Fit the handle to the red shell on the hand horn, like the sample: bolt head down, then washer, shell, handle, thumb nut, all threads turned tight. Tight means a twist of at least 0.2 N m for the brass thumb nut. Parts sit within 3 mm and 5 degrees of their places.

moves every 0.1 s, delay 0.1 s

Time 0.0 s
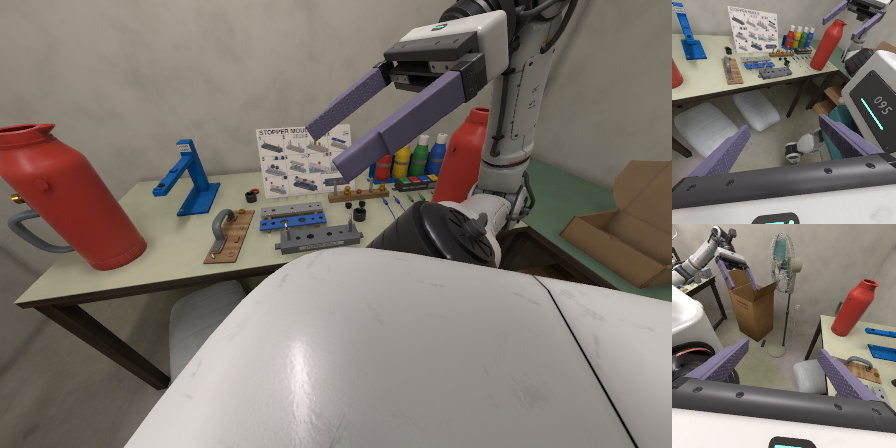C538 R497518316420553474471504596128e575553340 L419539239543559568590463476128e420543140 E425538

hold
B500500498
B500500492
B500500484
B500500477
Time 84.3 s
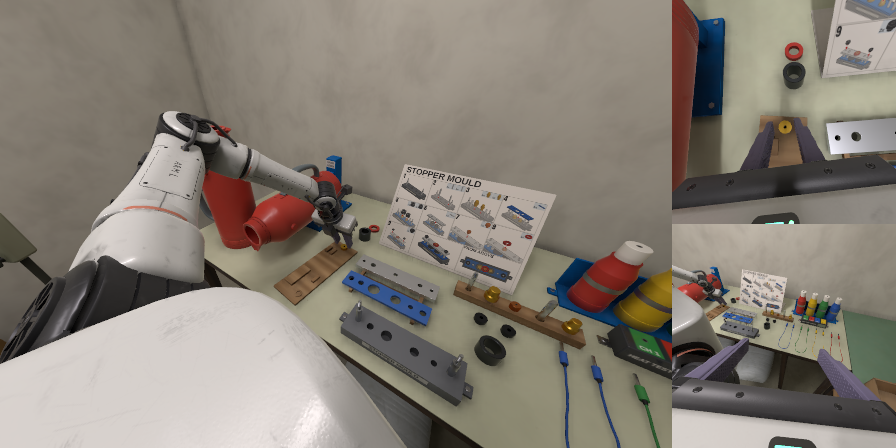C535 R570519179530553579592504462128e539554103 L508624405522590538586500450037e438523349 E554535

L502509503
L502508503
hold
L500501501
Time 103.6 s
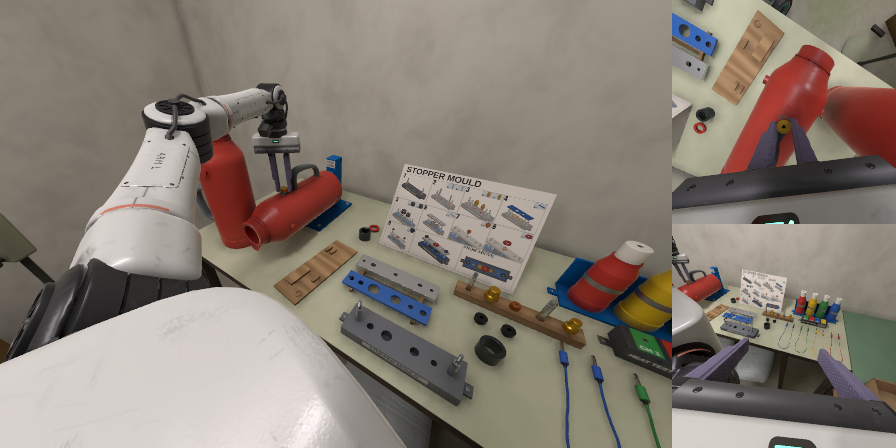C535 R570519179531553579592504462128e539554103 L458579420500600499400500498025e438518348 E554535

hold
hold
hold
L501500500500496500510
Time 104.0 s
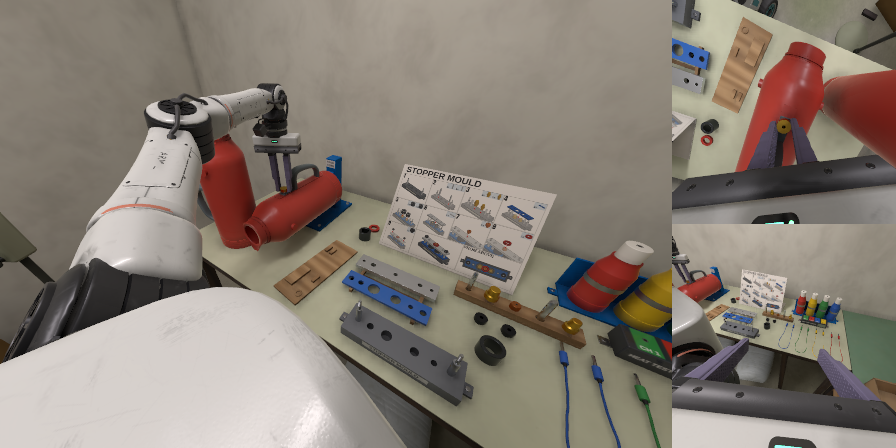C535 R570519179530553579592504462128e539554103 L458579420500600499400500508025e439518348 E554535

L501500500500490500509
L501500500501481499500
L501500500501471499500
L499500500500459500500
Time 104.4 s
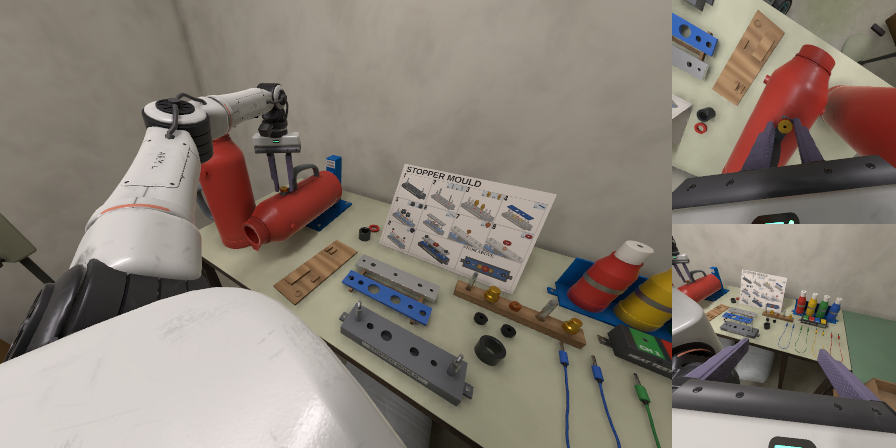C535 R570519179530553579592504462128e539554103 L458579420500600500401500487034e438518348 E554535

L499500500499450500500
L500500500500447500500e499503501
L500500500500447500500
L499501500500447500500
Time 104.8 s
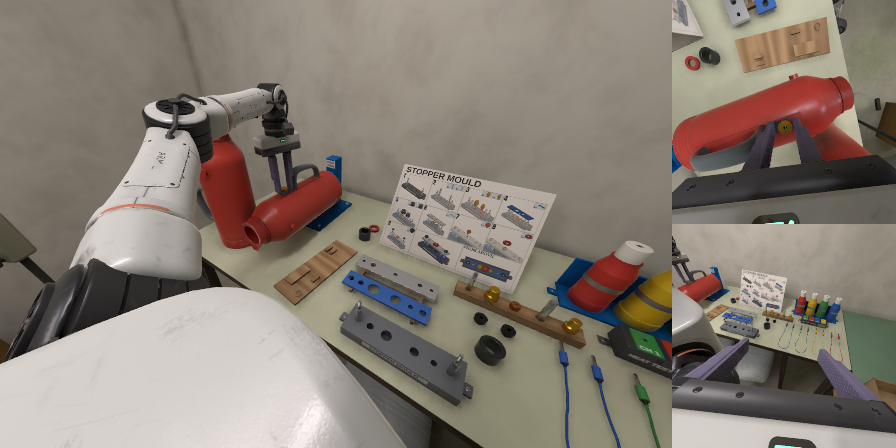C535 R570519179530553579592504462128e539554103 L458579420500600500445500417034e438518348 E554535

L500500500500446500500
L501499500500446500500
L500500500500447500500
L500500500500447500500
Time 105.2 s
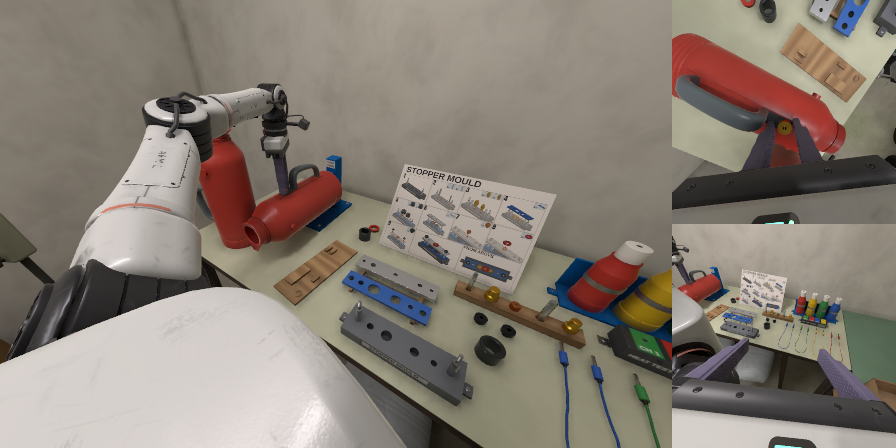C535 R570519179531553579592504462128e539554103 L458579420500600500523500403034e438517348 E554535

L500500500500446500500
L500500500500446500500
L500500501500447500500e500502500
L500500500500447500500
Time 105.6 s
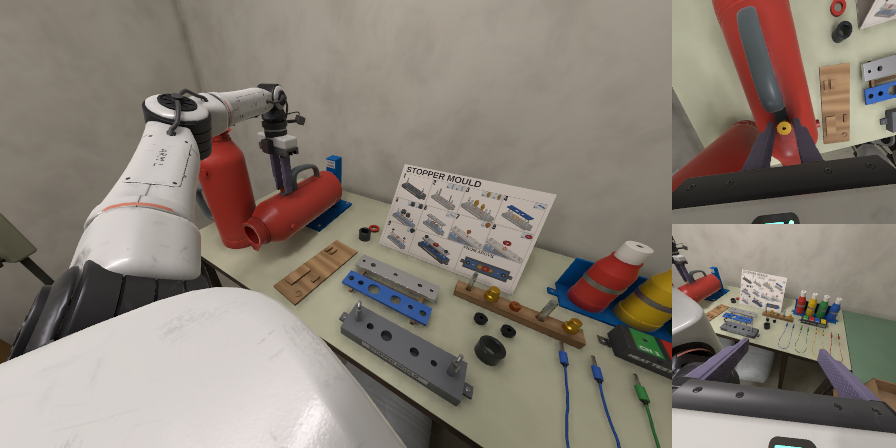C535 R570519179531553579592504462128e539554103 L458579420500600500582500442034e439516347 E554535

L500501500500446500500
L500500500500446500500
L500499500500446500500
L500500500500447500500
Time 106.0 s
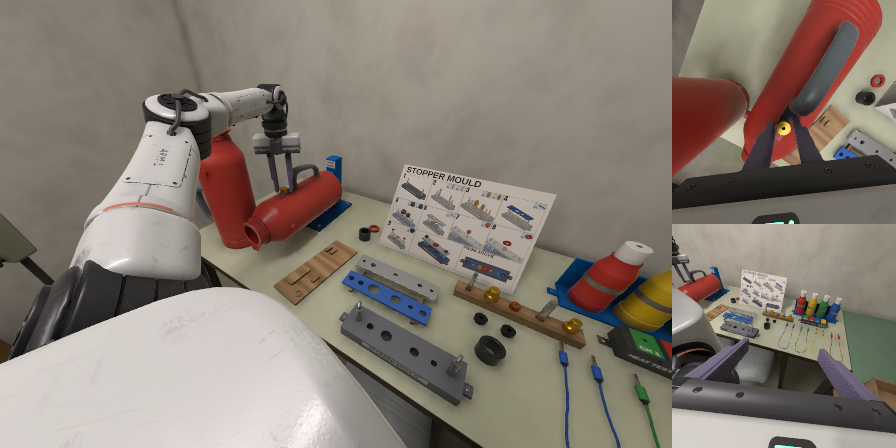C535 R570519179530553579592504462128e539554103 L458579420500600500595500531034e439516347 E554535

L500500500500447500500
L500500500500446500500
L500500500500446500500e501499501
L500500500499447500500
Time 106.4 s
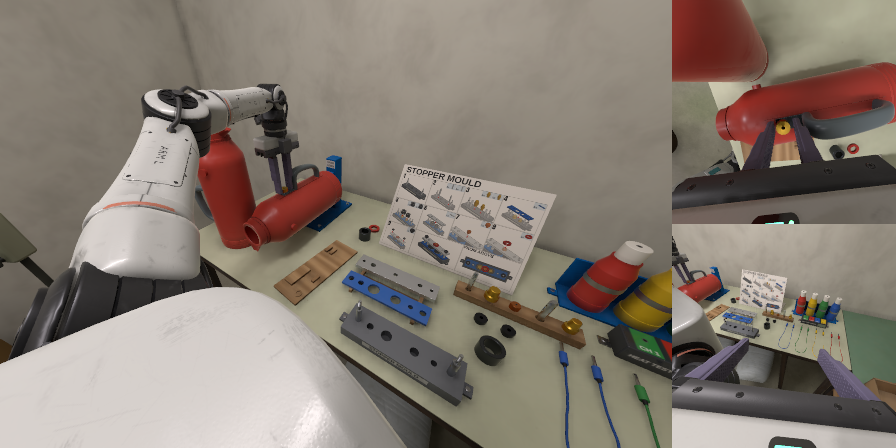C535 R570519179531553579592504462128e539554103 L458579420500600500542500591034e439515347 E554535

L500500500499447500500
L500500500500446501500
L500500500500446500500e499500500
L500500500500447500500
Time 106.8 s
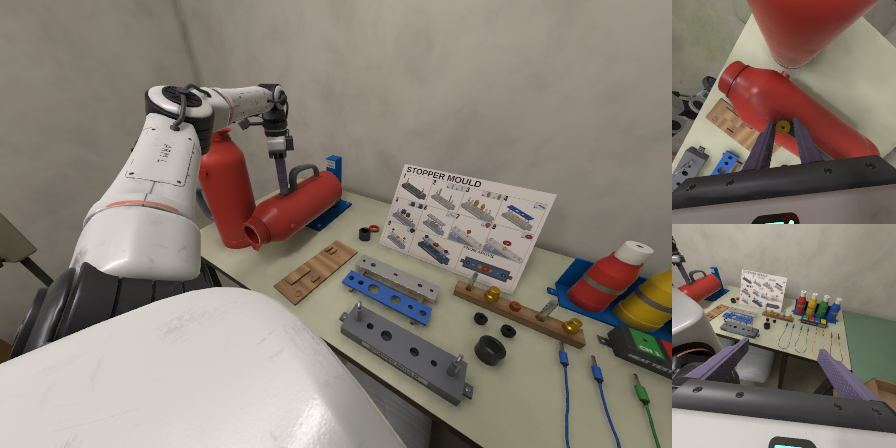C535 R570519179531553579592504462128e539554103 L458579420500600500463500593034e440514347 E554535

L499501499500448500500
L500500500500457500500
L500500500500470500487
hold
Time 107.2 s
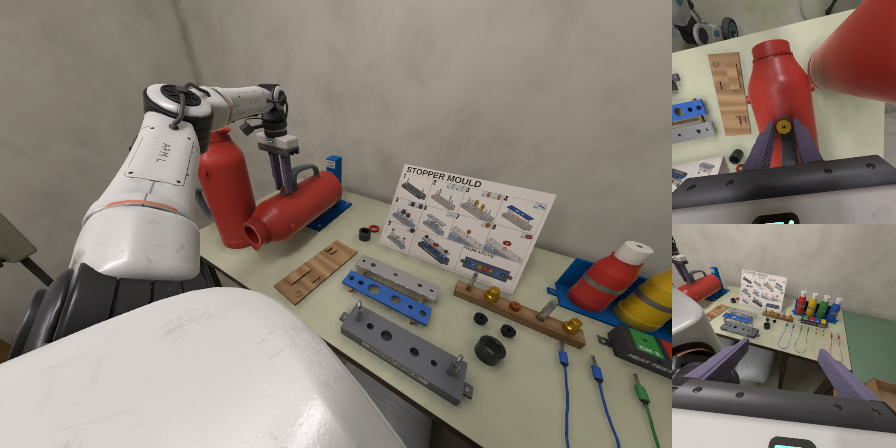C535 R570519179530553579592504462128e539554103 L458580420500600500414500552034e440513347 E554535

L501499500500502500500
L500499500500517500500
L500500500500529500500
L500500500500541500500
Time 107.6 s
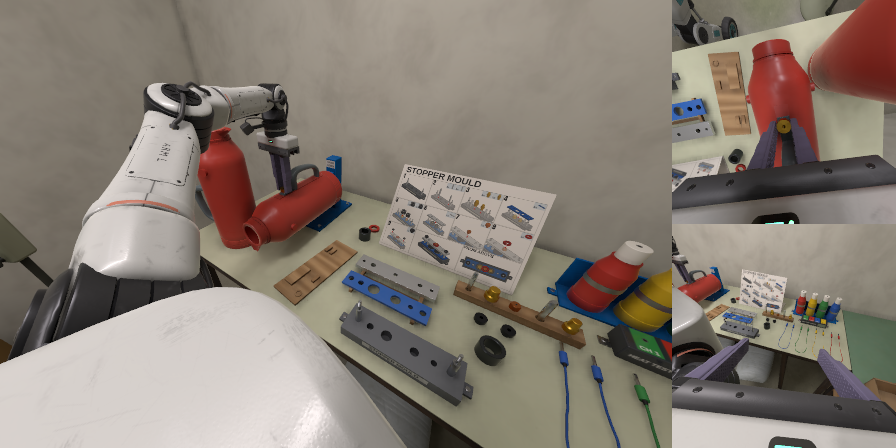C535 R570519179530553579592504462128e539554103 L458579420500600500423500564025e440513347 E554535

L500500500500549500500
L499500500500553500494e497506501
L499500500500554500500
L499500501500553500500
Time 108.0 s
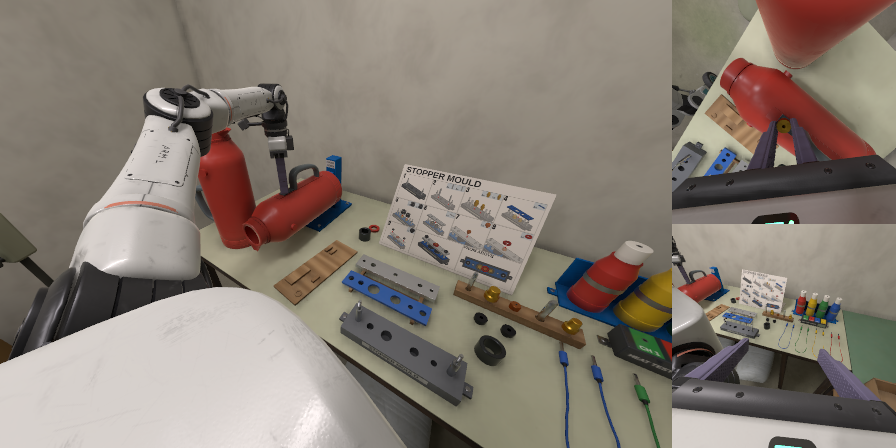C535 R570519179530553579592504462128e539554103 L458579419500600499498501600025e439515347 E554535

L499500501501553500500
L500500501501554500500
L500500502501554500500
L500500502501553500500
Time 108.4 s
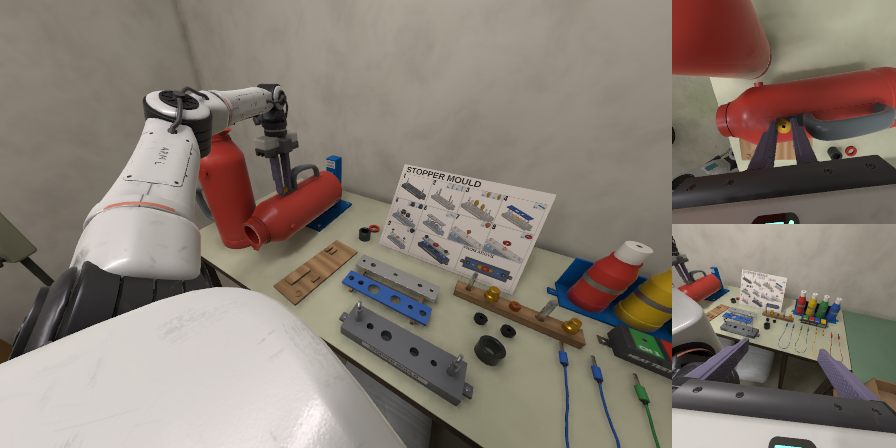C535 R570519179530553579592504462128e539554103 L458579419500600499564501577025e439515347 E554535

L500500502501553500500
L500500502501554500500
L501500502501554499500e498505501
L501500501500554499500
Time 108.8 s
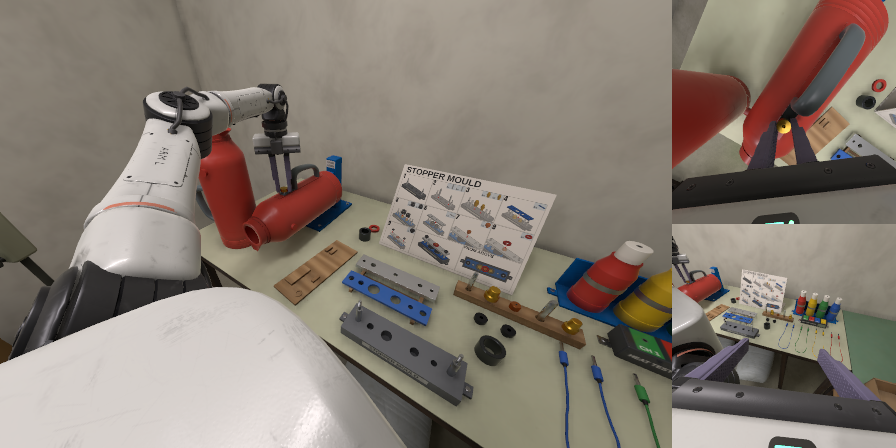C535 R570519179531553579592504462128e539554103 L458579419500600499600500495025e439516348 E554535

L501501501500554499500
L501501501501554500500
L501500501501554500500
L501500501500553499500
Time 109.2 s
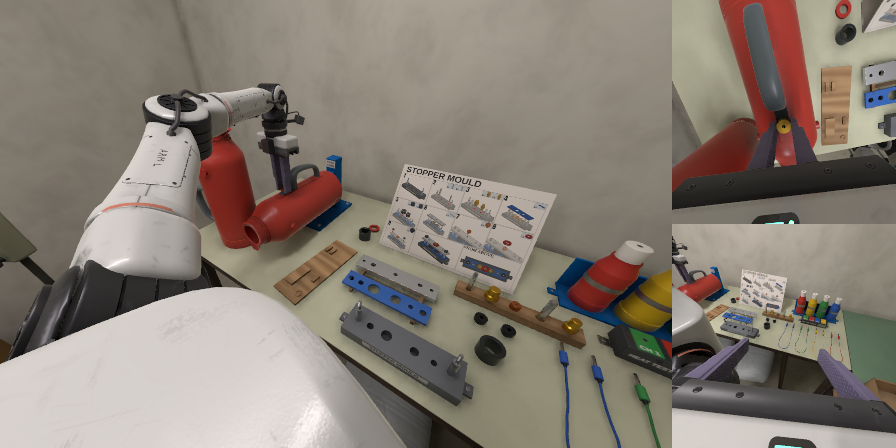C535 R570519179530553579592504462128e539554103 L458579420499600500572500430025e439516348 E554535

L501500501500553499500
L501500501500554500500
L501500501501554500500
L501500501501554499500e496505501
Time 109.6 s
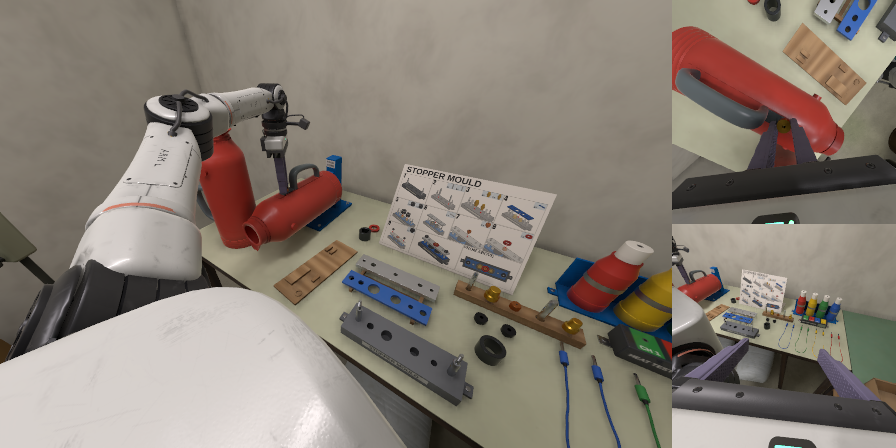C535 R570519179530553579592504462128e539554103 L458579420500600499488499401025e439516348 E554535

L501501501500554499500
L501501501500554500500
L501500501501553500500
L500500501501553500500
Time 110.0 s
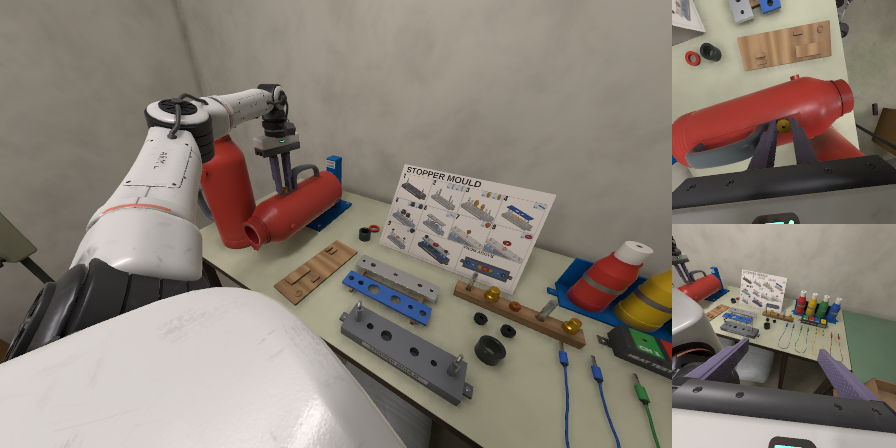C535 R570519179531553579592504462128e539554103 L458579420500600499419499441025e439518348 E554535

L500500501500552499500
L501500501500544499500
L501500501501533500500
L501500501501518500500
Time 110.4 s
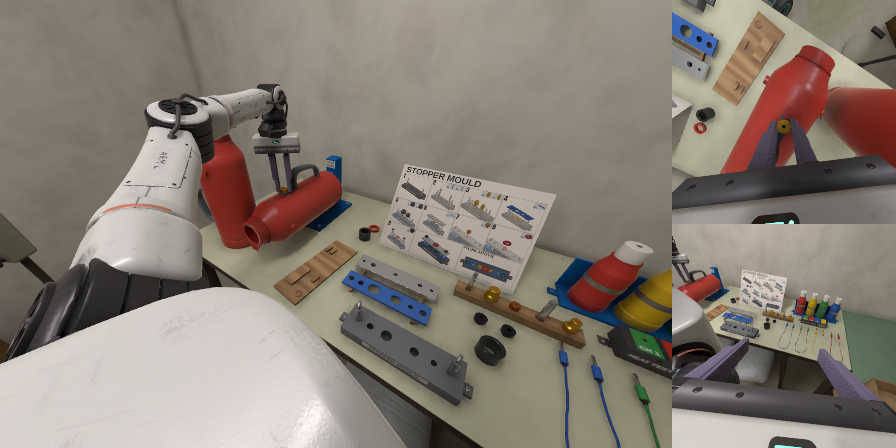C535 R570519179531553579592504462128e539554103 L458579420500600499400500498025e439518348 E554535

hold
hold
L501500501500496500510
L501500501500491500500
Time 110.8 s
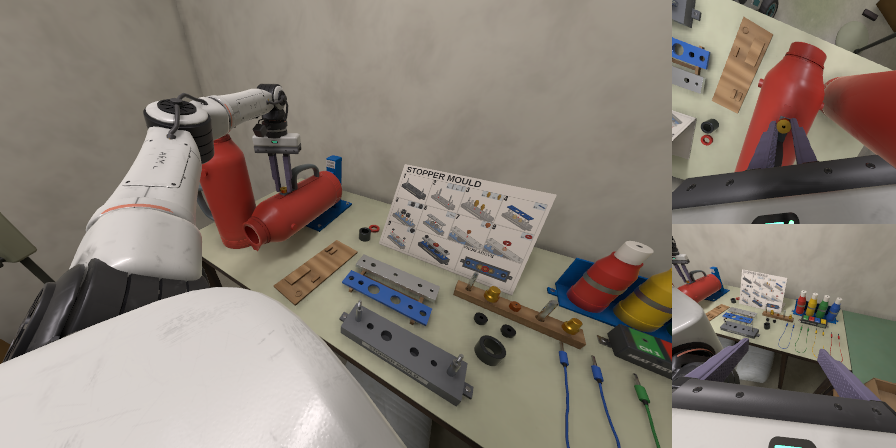C535 R570519179531553579592504462128e539554103 L458579420500600499400500506025e439518348 E554535

L501500501501481500500
L500500501501470500500e496503499
L499501500500459500500
L499501499500450500500
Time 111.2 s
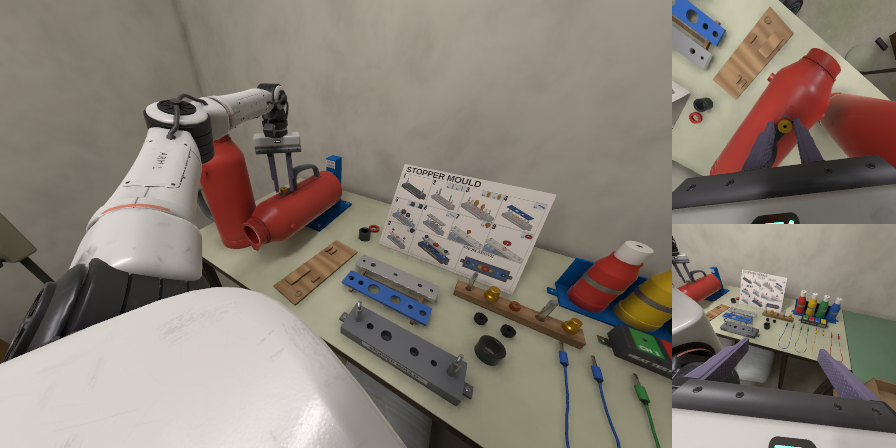C535 R570519179530553579592504462128e539554103 L458580420500600499407500463035e439518348 E554535

L500500500500447500500
L500500500500447500500
L500500500500447500500
L500500500500446500500
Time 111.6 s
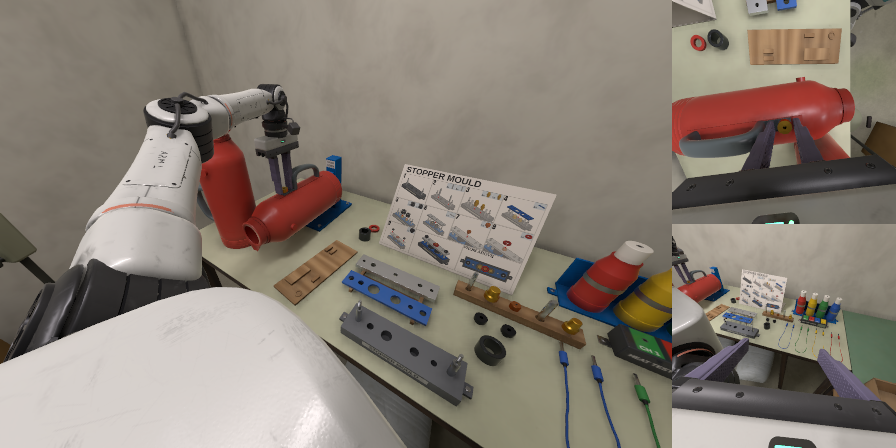C535 R570519179530553579592504462128e539554103 L458580420500600499453499412035e439517348 E554535

L501500500500446500500e499501499
L501499500500447500500
L500500500500447500500
L500500500500446500500
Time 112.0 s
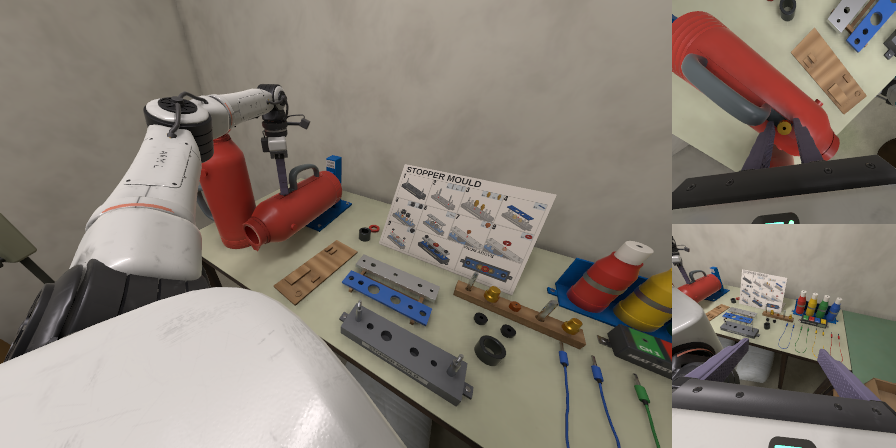C535 R570519179530553579592504462128e539554103 L458580420500600499542499409035e439517348 E554535

L500500500500446500500
L500500500500446500500
L500500500500447500500e499501500
L500500500500447500500
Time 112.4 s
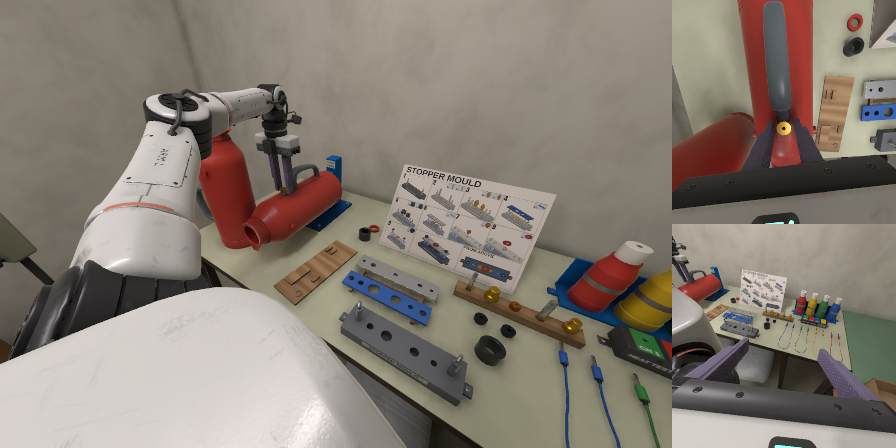C535 R570519179531553579592504462128e539554103 L458579420500600499592499460035e439516347 E554535

L499500500500446500500
L500500500500446500500
L500500500500447501500
L500500500500447500500
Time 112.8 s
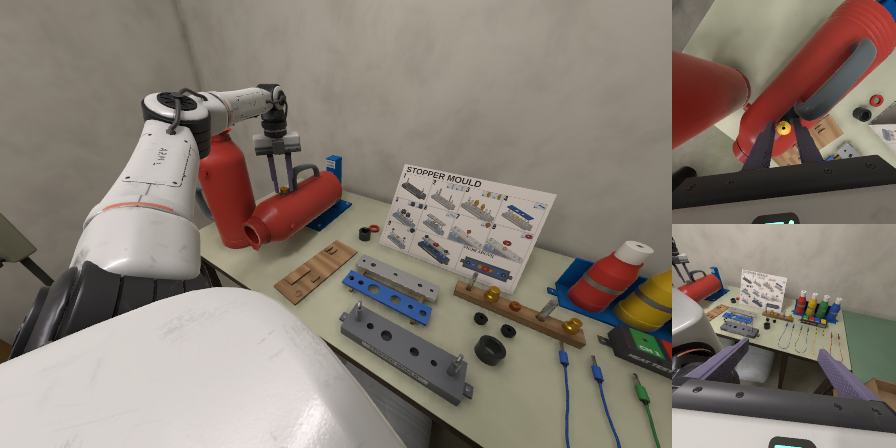C535 R570519179531553579592504462128e539554103 L458579420500600500587500549035e439515347 E554535

L500500500500446500500e499501500
L500500500499446500500
L500500500499446500500
L500500500500447500500
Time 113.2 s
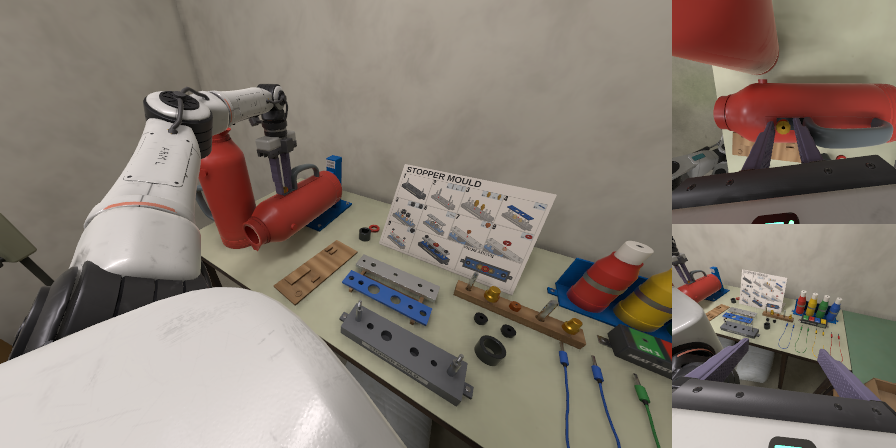C535 R570519179530553579592504462128e539554103 L458579420500600499523501597035e440515347 E554535

L500500500500447501500
L500500500500446500500
L500500500500446500500
L500500500500449500500e500500500
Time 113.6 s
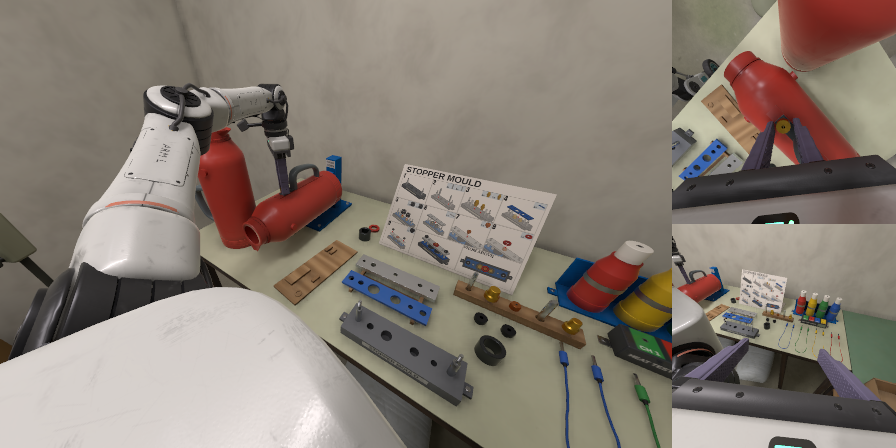C535 R570519179531553579592504462128e539554103 L458580420500600500444500583035e440513347 E554535

L500500500500458500500
L500501499499470500486
L500500500
L500500500500502500500
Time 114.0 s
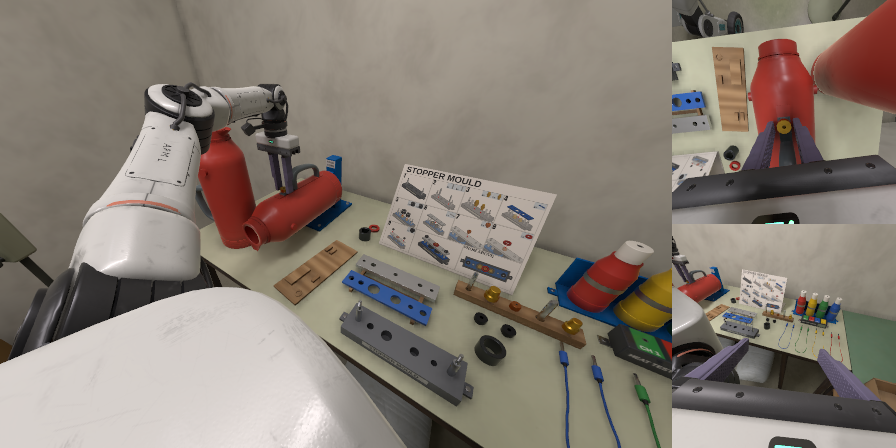C535 R570519179531553579592504462128e539554103 L458579420500600499413501550025e441513347 E554535

L500500500500517500500
L500500500500529500500
L500500500500540500495
L500500500500549500500
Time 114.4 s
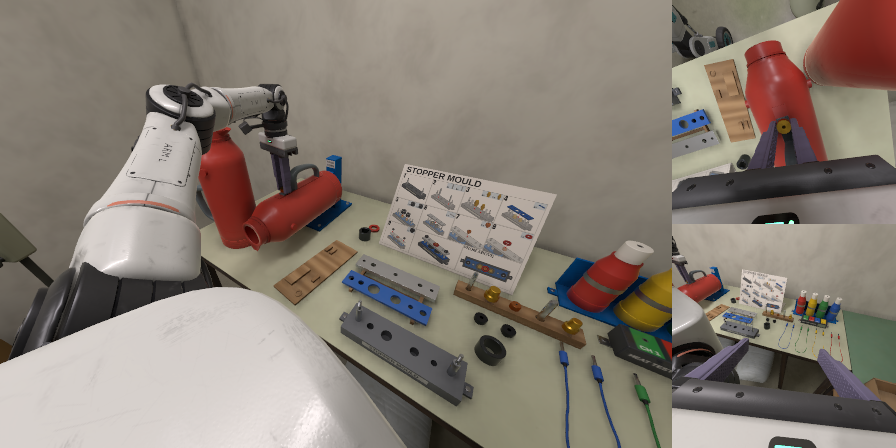C535 R570519179530553579592504462128e539554103 L458579420500600499441501581025e440513347 E554535

L500500500501553500500
L500500501501554500500
L500500501500554500500e498505501
L500500501500553500500
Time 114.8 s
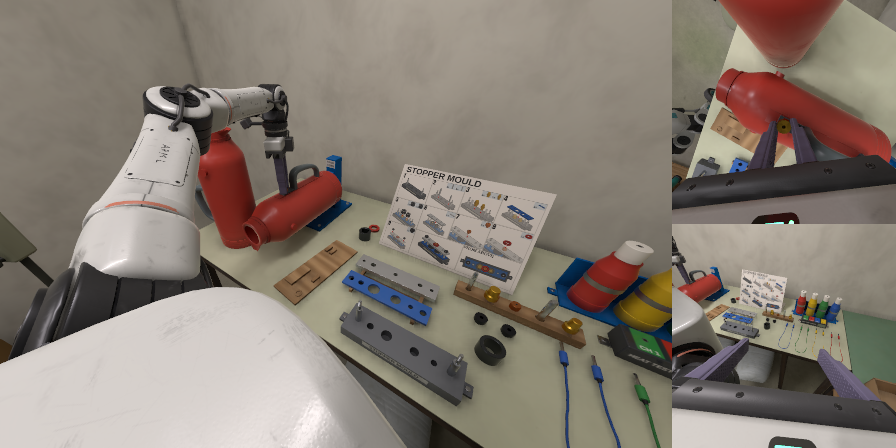C535 R570519179530553579592504462128e539554103 L458580419500600499508501600024e440514347 E554535

L500500501500553499500
L500500501501554499500
L500500502501554500500
L500500502501554500500
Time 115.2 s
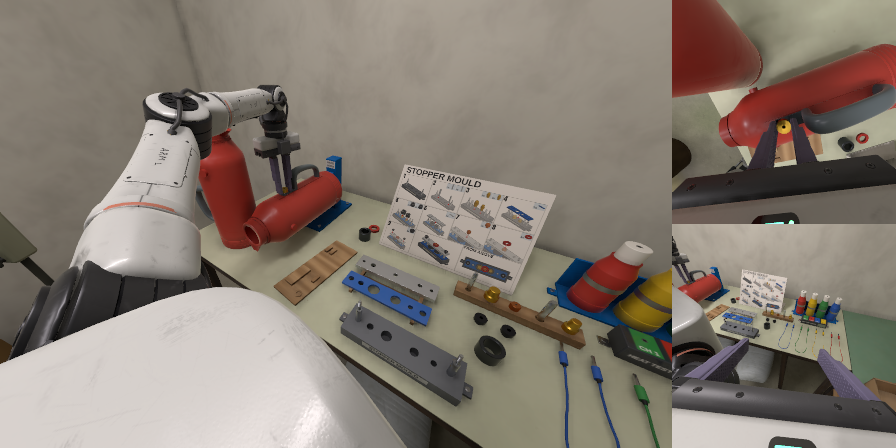C535 R570519179531553579592504462128e539554103 L458580419500600499584501554024e439516348 E554535

L500500502501553500500
L501500502501553499500
L501500502501554499500e498504501
L501500502501554499500
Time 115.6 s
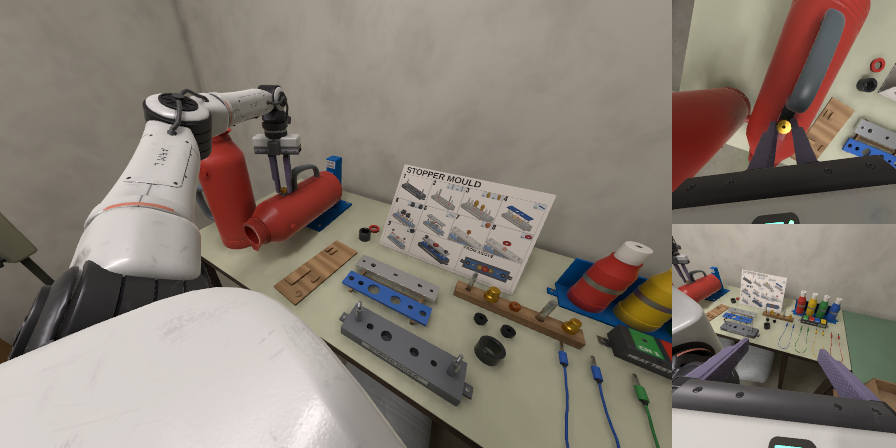C535 R570519179531553579592504462128e539554103 L458580419500600499597500475024e439516348 E554535

L501500502501554499500
L501500502500554500500
L501500502500554500500
L502500501501554499500
